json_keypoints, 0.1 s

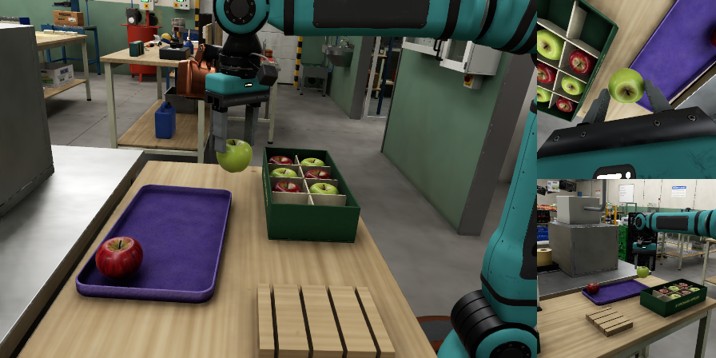R 641 -14 1017, 1 0 -100, 66 75 0, 61. Camera 591 675 1238, -2 -92 -39, -100 -1 8
{"arm": {"points": [639.9, -13.8, 1137.3, 613.8, -44.3, 1017.3, 667.3, 16.1, 1017.4]}}

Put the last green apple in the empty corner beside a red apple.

{"arm": {"points": [576.5, 0.7, 1137.5, 550.8, -28.8, 1017.5, 603.1, 29.6, 1017.5]}}
